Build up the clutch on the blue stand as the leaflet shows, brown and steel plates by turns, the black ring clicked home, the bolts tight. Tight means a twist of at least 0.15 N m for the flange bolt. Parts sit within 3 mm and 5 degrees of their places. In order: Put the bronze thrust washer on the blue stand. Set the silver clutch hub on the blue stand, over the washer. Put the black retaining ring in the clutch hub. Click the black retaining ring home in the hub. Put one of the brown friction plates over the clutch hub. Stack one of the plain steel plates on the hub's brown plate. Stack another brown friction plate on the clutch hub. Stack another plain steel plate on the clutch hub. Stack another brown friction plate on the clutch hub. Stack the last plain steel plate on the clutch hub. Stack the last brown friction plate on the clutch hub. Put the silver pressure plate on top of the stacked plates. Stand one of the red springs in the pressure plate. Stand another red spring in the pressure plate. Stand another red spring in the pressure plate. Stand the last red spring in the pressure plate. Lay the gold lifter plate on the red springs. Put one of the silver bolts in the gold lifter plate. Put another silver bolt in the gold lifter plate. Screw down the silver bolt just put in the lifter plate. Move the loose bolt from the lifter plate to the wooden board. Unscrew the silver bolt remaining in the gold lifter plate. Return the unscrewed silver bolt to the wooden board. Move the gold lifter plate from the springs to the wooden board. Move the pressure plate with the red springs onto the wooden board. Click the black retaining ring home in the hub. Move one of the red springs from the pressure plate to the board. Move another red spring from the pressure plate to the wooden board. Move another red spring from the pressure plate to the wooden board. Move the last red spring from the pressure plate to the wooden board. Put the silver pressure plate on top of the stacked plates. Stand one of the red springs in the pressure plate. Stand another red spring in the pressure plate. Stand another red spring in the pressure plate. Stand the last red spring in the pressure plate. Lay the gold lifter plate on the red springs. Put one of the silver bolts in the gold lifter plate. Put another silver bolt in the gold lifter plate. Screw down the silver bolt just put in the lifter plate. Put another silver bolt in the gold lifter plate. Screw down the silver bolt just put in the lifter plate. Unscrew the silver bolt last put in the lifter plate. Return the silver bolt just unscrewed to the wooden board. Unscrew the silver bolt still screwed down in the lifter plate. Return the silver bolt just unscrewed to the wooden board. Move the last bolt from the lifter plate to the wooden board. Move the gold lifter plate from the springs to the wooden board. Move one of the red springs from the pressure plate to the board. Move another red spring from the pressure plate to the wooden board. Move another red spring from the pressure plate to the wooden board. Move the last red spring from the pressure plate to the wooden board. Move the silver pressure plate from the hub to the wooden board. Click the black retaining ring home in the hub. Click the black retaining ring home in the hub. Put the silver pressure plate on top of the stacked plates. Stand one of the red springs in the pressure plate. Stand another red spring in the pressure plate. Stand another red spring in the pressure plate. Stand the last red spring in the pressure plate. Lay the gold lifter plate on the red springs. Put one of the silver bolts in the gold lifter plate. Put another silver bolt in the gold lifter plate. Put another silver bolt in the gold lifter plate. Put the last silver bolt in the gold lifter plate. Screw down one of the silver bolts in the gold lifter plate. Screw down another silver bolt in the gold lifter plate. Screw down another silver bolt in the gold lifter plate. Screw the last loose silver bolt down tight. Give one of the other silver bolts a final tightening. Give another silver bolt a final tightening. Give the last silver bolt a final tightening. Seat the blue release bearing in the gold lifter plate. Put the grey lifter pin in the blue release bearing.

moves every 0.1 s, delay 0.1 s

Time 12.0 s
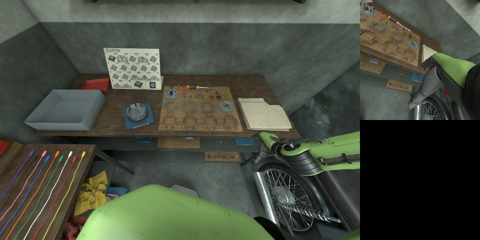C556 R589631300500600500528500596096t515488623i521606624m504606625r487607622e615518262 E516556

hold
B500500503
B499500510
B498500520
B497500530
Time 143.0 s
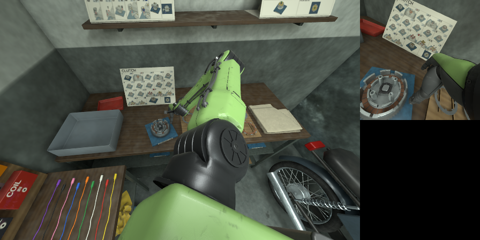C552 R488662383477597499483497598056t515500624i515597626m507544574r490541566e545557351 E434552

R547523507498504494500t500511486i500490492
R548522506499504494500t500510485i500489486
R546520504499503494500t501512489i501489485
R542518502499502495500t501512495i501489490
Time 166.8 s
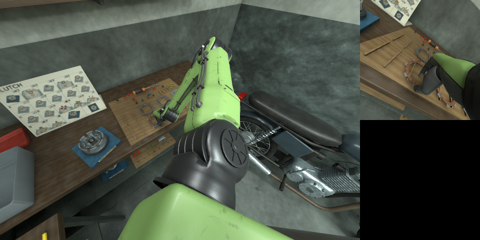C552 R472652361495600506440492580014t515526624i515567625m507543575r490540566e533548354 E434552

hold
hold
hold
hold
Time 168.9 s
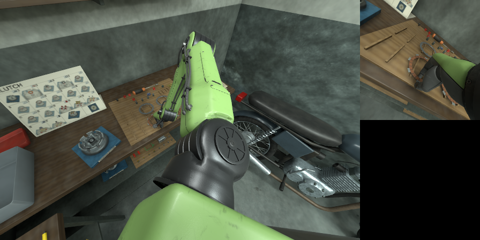C552 R472657361500600500440500580004t515534625i515562625m507543574r490540566e518544356 E434552

Rt501512496i502488496m500500497r500500497
Rt501514495i502486495m500500497
Rt501515495m500500497r500500497
Ri502487496m500500497r500500497
Rm500500497
Rm500500497r500500497
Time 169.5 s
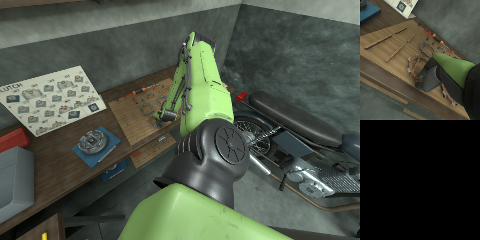C552 R472657361500600500440500580002t515535624i516561625m507544570r490540562e518544356 E434552

hold
R499498499m500500497r500501497
R499492499e500493500
R500484500m500500497r500501498e499484500
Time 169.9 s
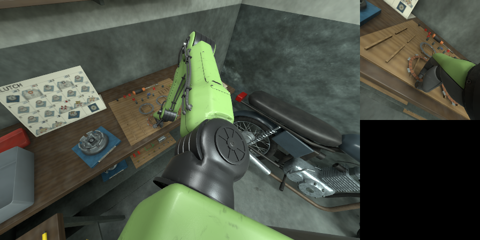C552 R471657361500600500440500580002t515535624i516561625m507544567r490541558e519544356 E434552

R500477500e504479500
R500472500t502513496i502486495m500501498r500501499e512480500
R500472500e511480500
R501474500e507479500
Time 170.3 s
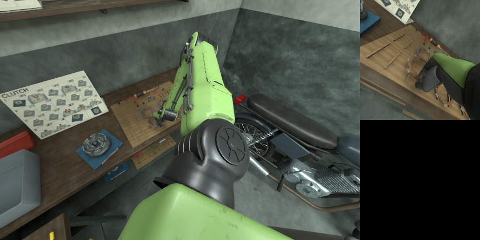C552 R471656361499600500440499580003t515535624i516561625m507544564r490542557e520546356 E434552

R500475500e503479500
R499476500e500478500
R500478500e496477500
R500484500e487477500
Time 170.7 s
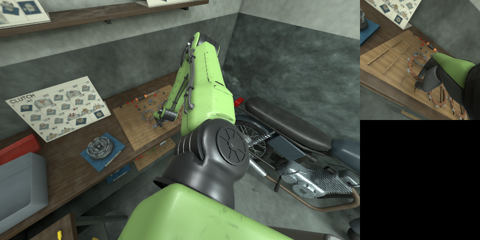C552 R471656361499600500440499580003t515535624i516561625m507545564r490542556e522546355 E434552

R500492500e489486500
Re496496500
hold
hold
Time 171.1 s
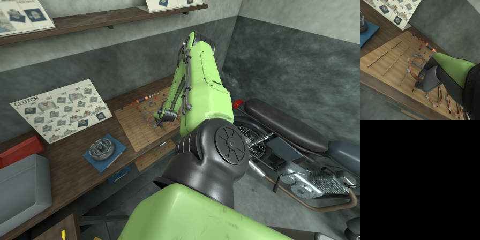C552 R472657361500600500440500580003t515535624i516561625m507545564r490542556e518544356 E434552

hold
hold
B501500506
B502500518
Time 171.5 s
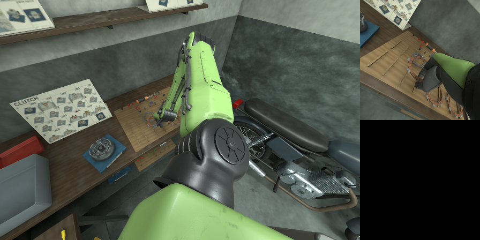C552 R471657361500600500440500580003t515535624i516561625m507545564r490542556e518544356 E434552

B504500533
R497499499 B505500546
Rt503514496m500500499r500501499 B507500557
B508500566
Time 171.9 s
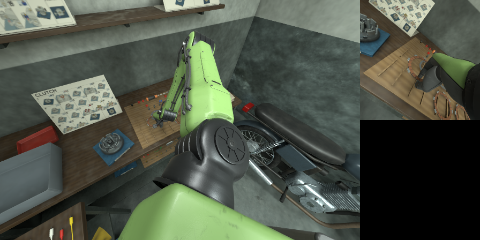C552 R471657361500600500440500580003t515535624i516561625m507545564r490542556e521544355 E434552

B508501571
B508501573
B509501572
B509501569
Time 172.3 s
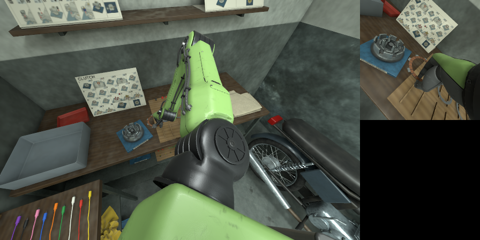C552 R471657361500600500440500580003t516535624i516561625m507545563r490543555e522544355 E434552

R499500500 B508500562
B506500552
B504500540
R503499499 B503500527
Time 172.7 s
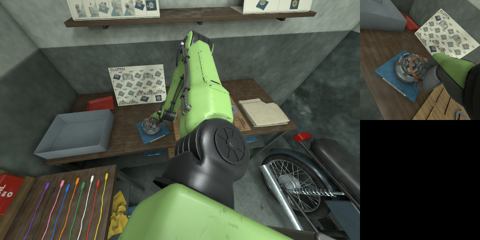C552 R471657361500600500440501580003t516535624i516561625m507545563r490543555e520544355 E434552

B502500513
R502499500
hold
hold
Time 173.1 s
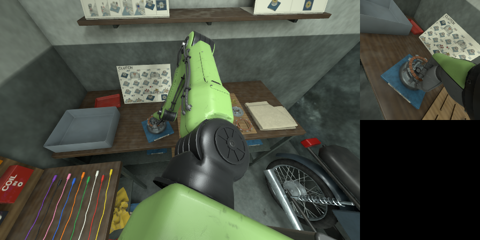C552 R472657361500600500440500580003t516535624i516561625m507545563r490543555e518544356 E434552

hold
hold
R498498502500496500500
R497497505500491500500
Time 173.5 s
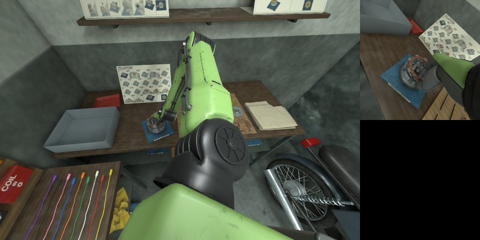C552 R471657361500600500439500579003t516535624i516561625m507545563r490543555e518544356 E434552

R496496509500487500500
R495496510500484500500
R495497511500482501500t501513495
R495498511500482501500
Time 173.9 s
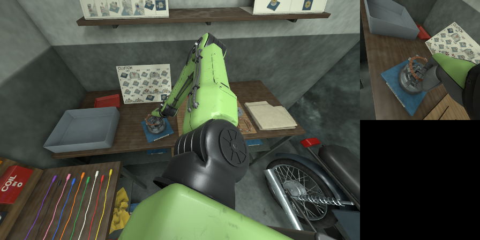C552 R469656365501600499424501565003t516535624i516561625m507545563r490543555e527546355 E434552

R495498511500482501500
R496497511500482500500
R497496511500482500500
R499495510500482501500
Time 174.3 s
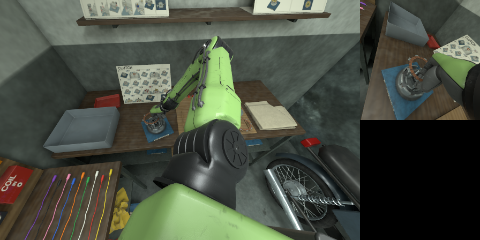C552 R468654370501600499409501542003t516535624i516561625m507545563r490543555e533548354 E434552

R500494509500482501500
R501493509500482501500
R502492510500482501500
R503491509500482501500
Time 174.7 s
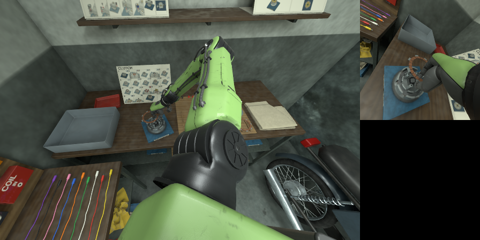C552 R468652374499600499401500516003t516535624i516561625m507545563r490543555e534548354 E434552

R503490508500481500500
R504489508500481500500
R505488508500482500500
R506488507500483500500
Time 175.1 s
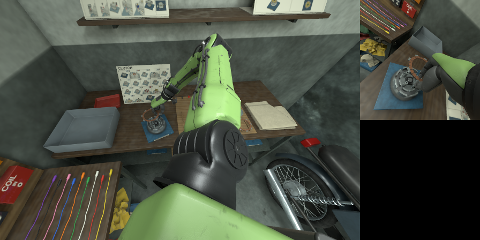C552 R469647378499600499401499488003t516535624i516561625m507545563r490543555e532546354 E434552

R506488506500483500500
R506489505500485500500
R504491504500489500500
R503494502500492500500
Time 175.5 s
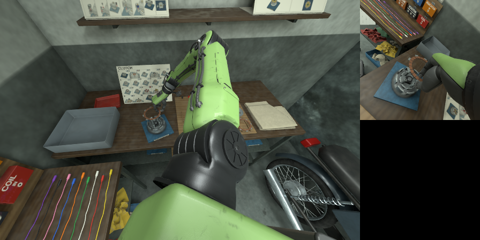C552 R472643380499600499406499465003t516535624i516561625m507545563r490543555e528544355 E434552

R502496501500495500500t500513496
R501498501500497500500
hold
R500499500
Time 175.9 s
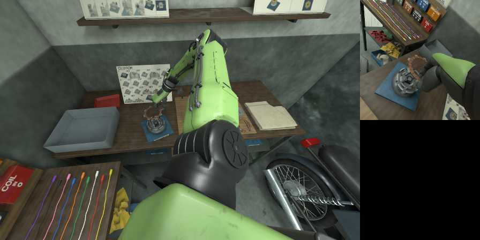C552 R473641381499600500409499458003t515535624i516561625m507545563r490543555e527543355 E434552

hold
hold
R500501500
R500505500e500505500
R500512499e500513500
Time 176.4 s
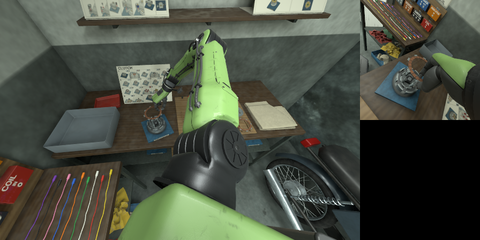C552 R473641381499600500409499458003t515535624i516561625m507545563r490543555e527543355 E434552

R500520500e500519500
R499526501e500522500
R499527500e500523500
R499525500e500522500
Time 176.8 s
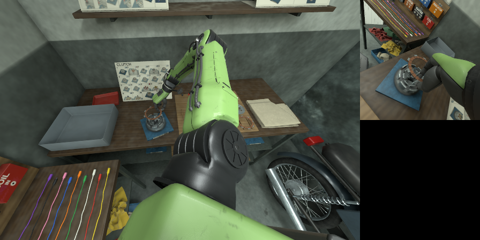C552 R473642381499600500409499459003t515535624i516561625m507545563r490543555e527542355 E434552

R499523501e500522500
R499521501e500522500
R499515501e500519500
R499507500e500510500
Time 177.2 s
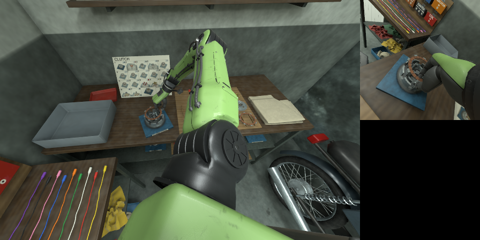C552 R473642381499600500409499459003t515535624i516561625m507545563r490543555e527542355 E434552

hold
R500499499
hold
hold
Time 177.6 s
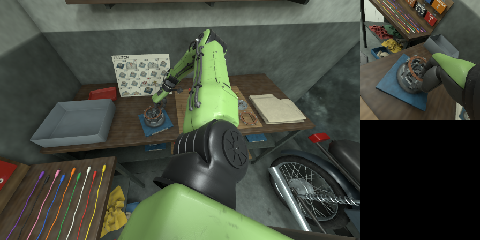C552 R473641381499600499409499458003t515535624i516561625m507545563r490543555e527543355 E434552

hold
hold
Rt503513496
hold
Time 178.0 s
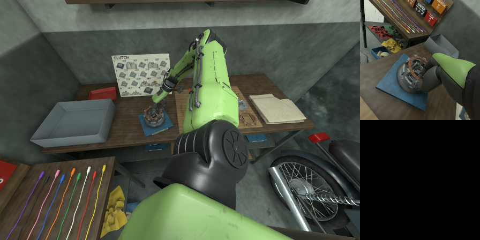C552 R473641381499600499409499458003t515535624i516561625m507545563r490543555e527543355 E434552

hold
R500500500500500501500
R501500500499501501500
R501500500499501501500
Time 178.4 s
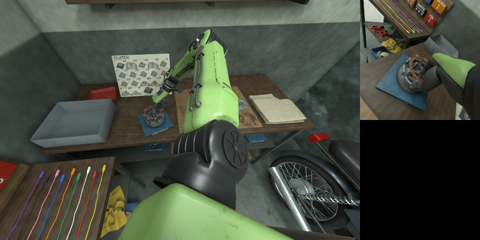C552 R473641381498600499409498459003t516535624i516561625m507545563r490543555e527543355 E434552

hold
hold
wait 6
Rt500513496
hold
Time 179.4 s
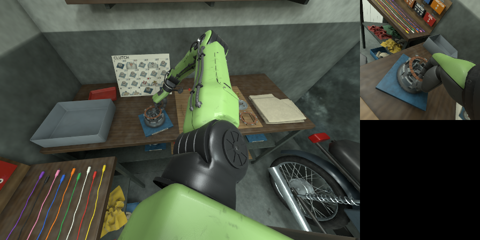C552 R473641381498600499409497459003t516535624i516561625m507545563r490543555e528544355 E434552

hold
R499498500501498500500
R499497500501496500500
R499498500501496500500
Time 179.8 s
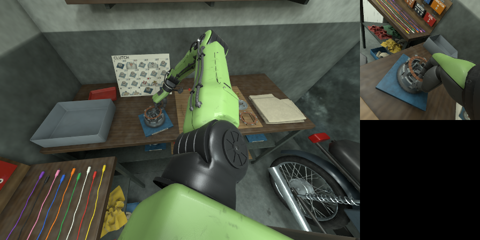C552 R473641381498600499409497458003t515535624i516561625m507545563r490543555e528544355 E434552

R500499500
R500499500500499500500
R500499500500499500500
hold
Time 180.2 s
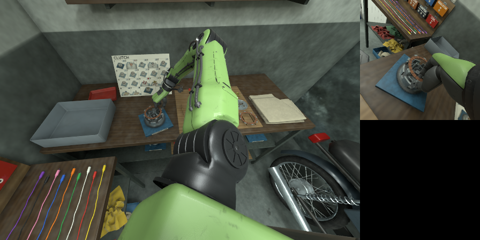C552 R473640381498600500411498455003t515535624i516561625m507545563r490543555e527543355 E434552

hold
hold
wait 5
R500501499499502500500
R500502499499504500500
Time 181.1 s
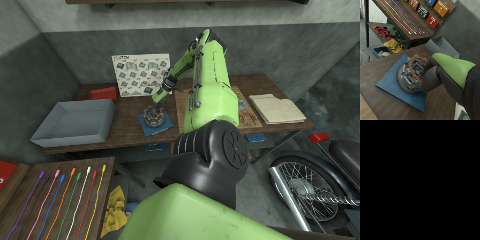C552 R473640381498600500411498455003t515535624i516561625m507545563r490543555e527543355 E434552

R500502499499503500500
R500501500499502500500
hold
hold
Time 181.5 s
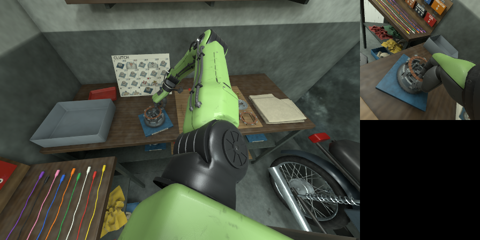C552 R473641381498600499409498459003t515535624i516561625m507545563r490543555e527543355 E434552

hold
Rt503513496
hold
hold
hold
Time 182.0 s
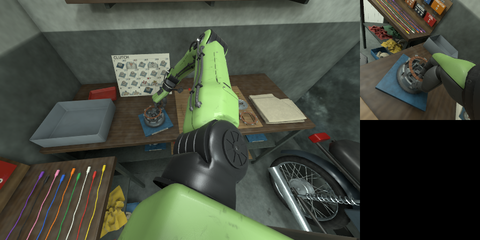C552 R473641381498600499409497459003t516535624i516561625m507545563r490543555e527543355 E434552

hold
R500501499
R500502499
R500502500
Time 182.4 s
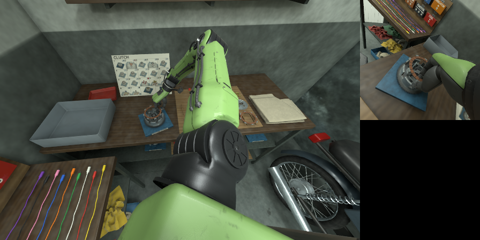C552 R473641381498600499409498459003t517535624i516561625m507545563r490543555e528543355 E434552

R500503500500500500500
R500503500t500513496
R500503500e500504500
R500504500e500506500
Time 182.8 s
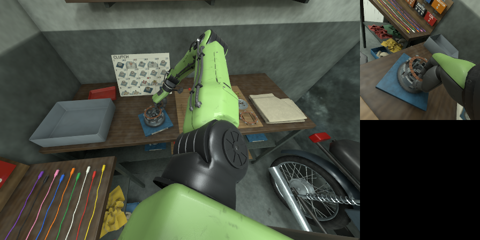C552 R473641381498600499409498459003t516535624i516561625m507545563r490543555e528543355 E434552

R499505500e500506500
R499504500e500504500
R500504500e500504500
R500504500e500505500
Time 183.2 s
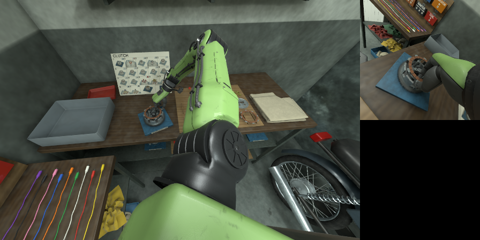C552 R473641381498600499409498459003t515535624i516561625m507545563r490543555e528543355 E434552

R500505500e500505500
R500505500e500505500
R500505500e500505500
R500504499e500505500
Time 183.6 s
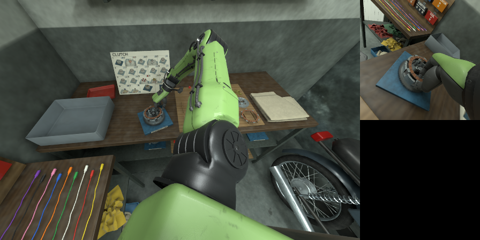C552 R473641381498600499409498459003t515535624i516561625m507545563r490543555e528543355 E434552

R500504499e500504500
R500504500e500504500
R500504500e500504500
R500503500e500503500
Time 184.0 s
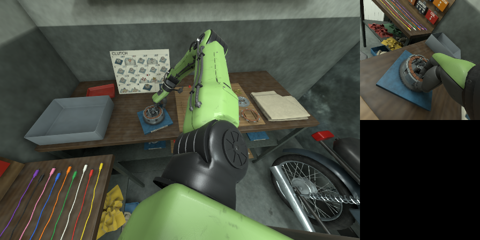C552 R473641381498600499409498459003t515535624i516561625m507545563r490543555e528543355 E434552

R500502499
R500502499
hold
R500501500
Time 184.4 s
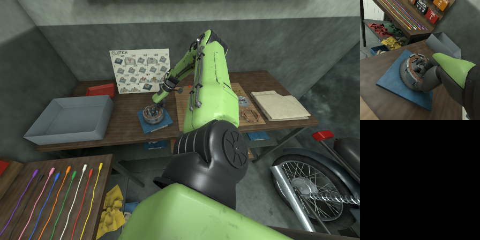C552 R473641381498600499409498459003t515535624i516561625m507545563r490543555e528544355 E434552

hold
R500500500
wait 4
Rt502512496i502488496
Rt501505499i501494499
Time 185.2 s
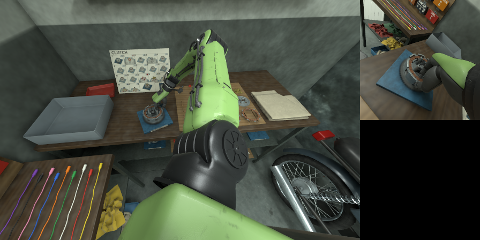C552 R473641381498600499409498459003t515534624i516560625m507545563r490543555e528543355 E434552

Rt500499500i500501500
Rt500498500i500502500
Rt500498500i500503500
Rt500497500i500504500
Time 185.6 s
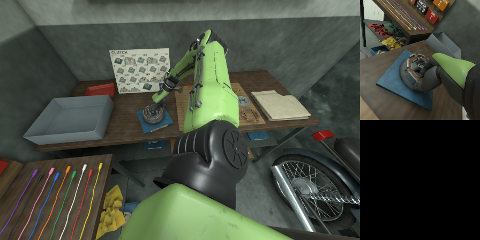C552 R473641381498600499409498459006t515532624i516562625m507545563r490543555e527543355 E434552

Rt500494500i499507500m500500502r500499503
Rt500495500i499508501m500498507r500499505
Ri499508501m500499509r500499506
Rm499499507r500499505
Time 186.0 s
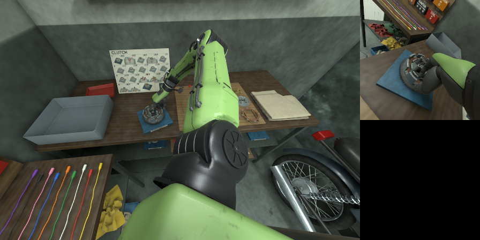C552 R473641381498600499409498459014t515527625i515568625m507543567r490542559e528543355 E434552

Ri500499500m499501505r500499505
Ri500497500m500500502r500498504
Rm500500502r500499503
Rm500500501
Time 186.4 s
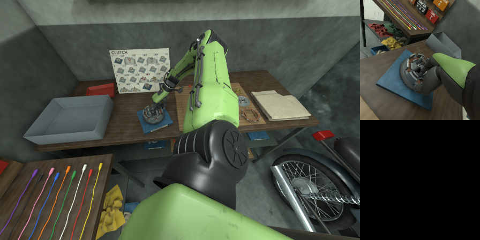C552 R473641381498600499409498459015t515526624i515569626m506543573r490540565e528543355 E434552

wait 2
R500497499e500497500
R500492499e500492500
R500486499e500486500
R500480500e500481500
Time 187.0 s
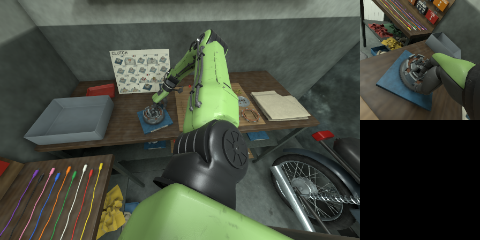C552 R473641381498600499409498459014t515526624i515568626m506543574r490540566e528543355 E434552

R500475500e500478500
R500472499e500477500
R501474499e500477500
R501475499e500478500
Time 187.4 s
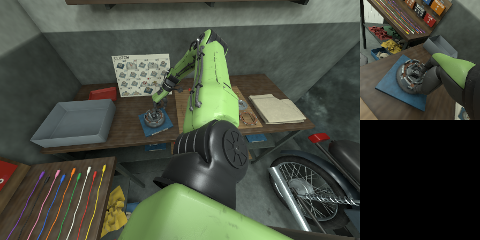C552 R473640381498600498409497458014t515526624i515568626m506543574r490540566e527543355 E434552

R501476498e500478500
R501476498e500478500
R501477498e500478500
R501477499e500478500
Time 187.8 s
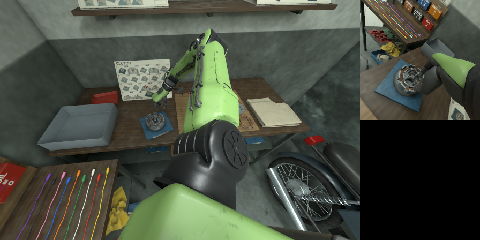C552 R473640381497600498409497458014t515526624i515568626m506543574r490540566e527543355 E434552

R501476499e500478500
R500476499e500478500
R500476499e500478500
R501478498e500478500
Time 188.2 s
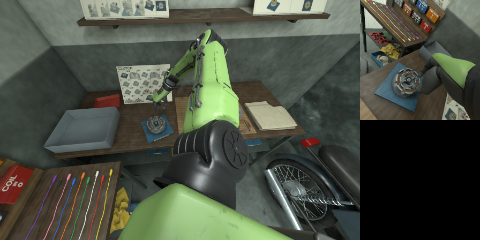C552 R473640381498600498409497458014t515526624i515568626m506543574r490540566e527543355 E434552

R501483499e501480500
R501490499e501487500
hold
hold
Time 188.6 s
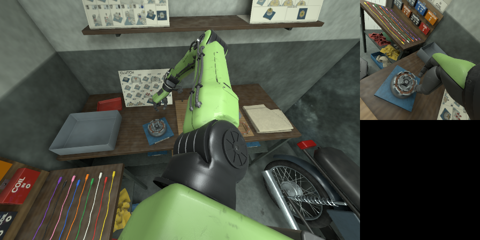C552 R473641381498600499409498459014t515526624i515568626m506543574r490540566e528544355 E434552

hold
hold
hold
Ri499500500
Rt500493501i499508501
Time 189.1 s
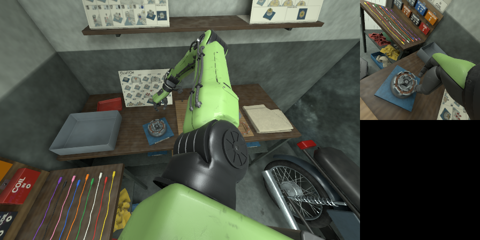C552 R473641381498600499409498459014t515526624i515568626m506543574r490540566e528544355 E434552

Rt499480502i499522502
Rt500469500i500532499
Rt500469498i501528497
Ri501517496
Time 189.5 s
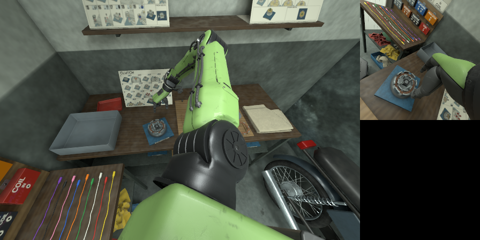C552 R473641381498600499409498459051t515503626i514595627m506543574r490540566e528544355 E434552

hold
hold
hold
R505504502500504500500t500510501i500494502
